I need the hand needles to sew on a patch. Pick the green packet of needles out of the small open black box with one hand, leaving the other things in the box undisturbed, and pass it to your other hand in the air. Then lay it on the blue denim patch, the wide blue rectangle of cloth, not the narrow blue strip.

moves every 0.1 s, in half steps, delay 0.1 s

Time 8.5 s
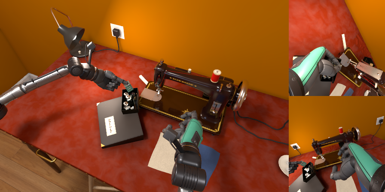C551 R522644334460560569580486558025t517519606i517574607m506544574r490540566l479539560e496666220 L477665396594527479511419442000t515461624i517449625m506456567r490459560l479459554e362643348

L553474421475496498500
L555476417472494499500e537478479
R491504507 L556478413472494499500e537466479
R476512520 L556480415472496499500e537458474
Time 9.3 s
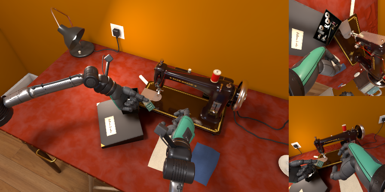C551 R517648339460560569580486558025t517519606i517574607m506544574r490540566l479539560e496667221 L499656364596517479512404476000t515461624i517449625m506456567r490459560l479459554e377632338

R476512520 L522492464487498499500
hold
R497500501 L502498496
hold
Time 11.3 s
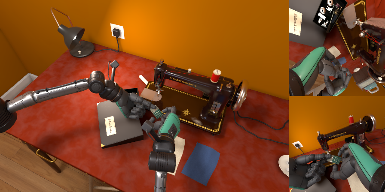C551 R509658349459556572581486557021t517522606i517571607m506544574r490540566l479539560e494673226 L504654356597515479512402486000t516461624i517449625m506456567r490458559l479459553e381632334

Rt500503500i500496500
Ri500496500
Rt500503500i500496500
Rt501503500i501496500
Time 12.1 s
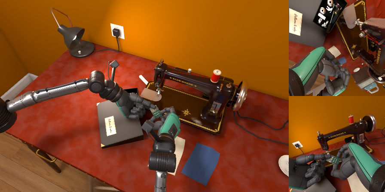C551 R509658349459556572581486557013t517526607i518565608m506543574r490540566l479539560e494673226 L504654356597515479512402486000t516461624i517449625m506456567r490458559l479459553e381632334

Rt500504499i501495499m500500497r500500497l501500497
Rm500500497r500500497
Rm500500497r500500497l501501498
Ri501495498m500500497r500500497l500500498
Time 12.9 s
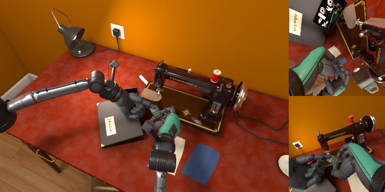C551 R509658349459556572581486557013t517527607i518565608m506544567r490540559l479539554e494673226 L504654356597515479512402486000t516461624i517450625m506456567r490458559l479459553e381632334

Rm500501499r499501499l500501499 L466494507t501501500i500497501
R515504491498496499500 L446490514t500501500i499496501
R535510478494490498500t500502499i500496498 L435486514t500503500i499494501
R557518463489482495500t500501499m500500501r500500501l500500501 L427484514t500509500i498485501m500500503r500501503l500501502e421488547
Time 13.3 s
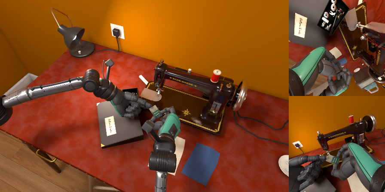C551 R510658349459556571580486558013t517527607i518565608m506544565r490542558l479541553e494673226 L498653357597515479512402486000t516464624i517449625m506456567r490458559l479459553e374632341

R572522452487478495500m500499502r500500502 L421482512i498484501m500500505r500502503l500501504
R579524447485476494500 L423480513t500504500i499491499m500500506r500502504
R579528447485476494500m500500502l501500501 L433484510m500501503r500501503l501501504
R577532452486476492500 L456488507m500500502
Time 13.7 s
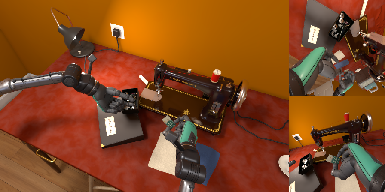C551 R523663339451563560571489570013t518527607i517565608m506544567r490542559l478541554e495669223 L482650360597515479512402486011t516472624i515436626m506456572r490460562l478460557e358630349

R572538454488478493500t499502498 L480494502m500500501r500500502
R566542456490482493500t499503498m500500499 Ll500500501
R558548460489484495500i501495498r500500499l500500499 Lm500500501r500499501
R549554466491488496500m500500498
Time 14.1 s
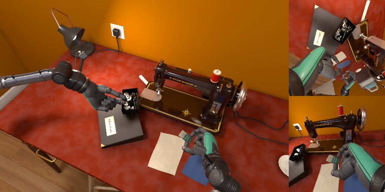C551 R537671329446570546559492581013t517527607i517565608m506544568r490542560l479541554e497666227 L477648361597515479512402486010t515471624i516436626m506457574r490460565l479461559e352629352

R542558472494492498500m500500498r500501498l500501498
R539560475497494497500
R535562478497494497500
R530558480496496498500
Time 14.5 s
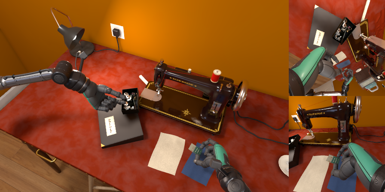C551 R546683323444573539553495585013t517527607i518565608m506544565r490542558l478541552e498666232 L477649361597515479512402486010t515471624i516436626m506457574r490460566l479461560e352630352

R525550482496498498500
R516534487496498498500
R507516494
Rt499501499i500496498
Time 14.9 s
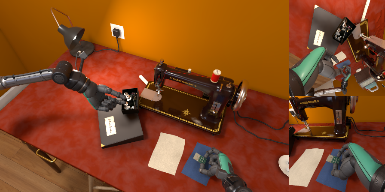C551 R551693319443574536550496586013t517527607i518565608m506544565r490543558l478542552e497667236 L477649361597515479512402486010t515471624i516436626m506457574r490460566l479461560e352630352

Rm500500501r500499501l501499501
Ri501496498m500500502r500499502l501499502
hold
Rm500500502
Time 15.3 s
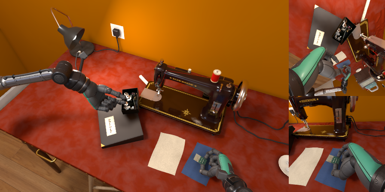C551 R552694319443574536550497587013t517527607i517565608m506544566r490542559l479541553e497667236 L477648361597515478512402486010t515471624i516436626m506457574r490460566l479461560e352629352

R503496499
hold
hold
hold
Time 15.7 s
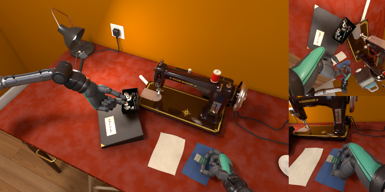C551 R552694319443574536550497586013t517527607i518565608m506544568r490542560l479541554e498666237 L477649361597515478512402486010t515471624i516436626m506457574r490460566l479461560e352630352

R498500499500502500500
R498504499498506499500
R498506499496510500500
R499506497
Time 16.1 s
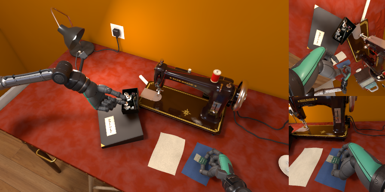C551 R552694319445575536552497585013t517527607i518565608m506544568r490542560l479541554e497667235 L477649361597515478512402486010t515471624i516436626m506457574r490460566l479461560e352630352

R500506500
R500508500
R499508502
R498508499
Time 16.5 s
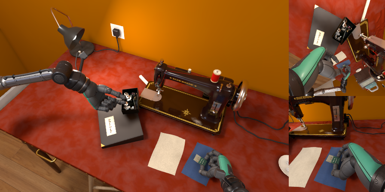C551 R552696319445575537554499584013t517527607i518565608m506544568r490542560l479541554e497668234 L477649361597515478512402486010t515471624i516436626m506457574r490460566l479461560e352630352

R498508499
R500508500
R500508500
R500508500
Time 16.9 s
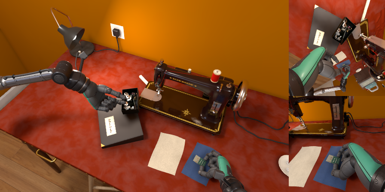C551 R552698319445575537554499584013t517527607i518565608m506544568r490542560l479541554e497668234 L477648361597515478512402486010t515471624i516436626m506457574r490460566l479461560e352630352

R501508498
R501506498
R500498500
Rt500502499i500496499r500500501l500500501
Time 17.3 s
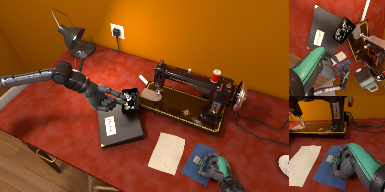C551 R552699319445575537554498584013t517527607i518565608m506544568r490542560l479541554e497669235 L476648361597515479512402486010t515471624i516436626m506457574r490460566l479461560e352629352

hold
hold
hold
hold
R498500499499500497500i500497499
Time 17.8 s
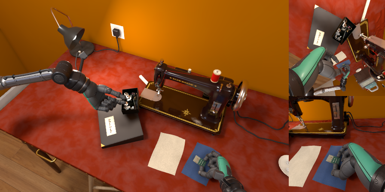C551 R552699319445575537554498584013t517527607i517565608m506544568r490542561l479540555e497669235 L477649361597515478512402486010t515471624i516436626m506457574r490460566l479461560e352630352

R498502499t500501500i500499500
R500502500499500497500t500499500i500501500
R500500500t500498500i500502500
Rt500497500i500503500
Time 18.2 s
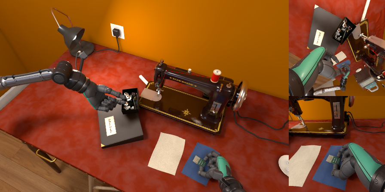C551 R552699319446576536554498584013t517527607i517566608m506544568r490542561l479540555e497669234 L477648361597515478512402486010t515471624i516436626m506457574r490460566l479461560e352630352

R500496500t500497500i500503500
R498482499t499494500i499507499m500500501r500500501l500500501
R499466497t499496499m500500504r500499503l500499502
R502448496i499504499m500500505r500498503l500498503
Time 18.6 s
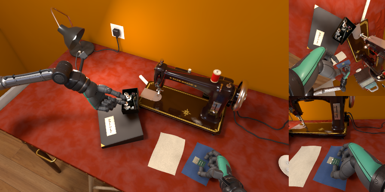C551 R552697319446576536554498584022t517521607i517572608m506544568r490542561l479540556e497669234 L477649361597515478512402486010t515471624i516436626m506457574r490460566l479461560e352630352

R506438492503502499500r500499503
R517432481506506496500m500500503r500500502l500500502
R529430469509508495500r500500502
R536432461511510494500
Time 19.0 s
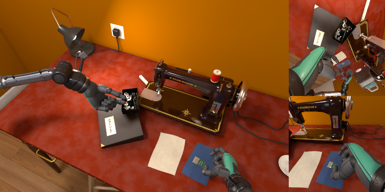C551 R554685316449576540556495582024t516520606i516574607m506544574r490540565l478539559e498665231 L477649361597515478512402486010t515471624i516436626m506457574r490460566l479461560e352630352

R537440459511512494500
R533452464509510493500
R527462472509508495500
R515478485
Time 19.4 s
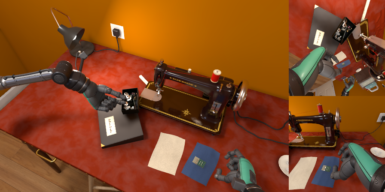C551 R562673309456575548562487577024t516520606i516574607m506544574r490540566l478539559e499662227 L477648361597515478512402486010t515471624i516436626m506457574r490460566l479461560e352630352

hold
hold
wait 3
R498500499
hold
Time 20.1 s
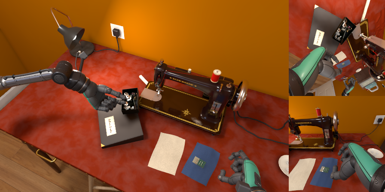C551 R563671308457575550563485576024t516520606i516574607m506544574r490540566l478539559e499661226 L477649361597515478512402486010t515471624i516436626m506457574r490460566l479461560e352630352

hold
hold
hold
hold
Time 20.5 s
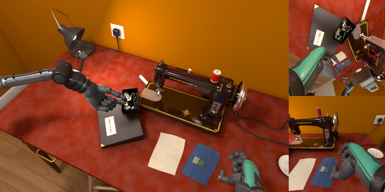C551 R563672308457575550563485576024t516520606i516574607m506544574r490540566l478539559e499661226 L477649361597515478512402486010t515471624i516436626m506457574r490460566l479461560e352630352

hold
hold
hold
hold
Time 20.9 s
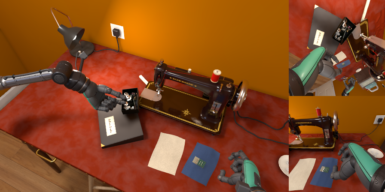C551 R563672308456575550563485576024t516520606i516574607m506544574r490540566l478539559e499661226 L477649361597515478512402486010t515471624i516436626m506457574r490460566l479461560e352630352

done
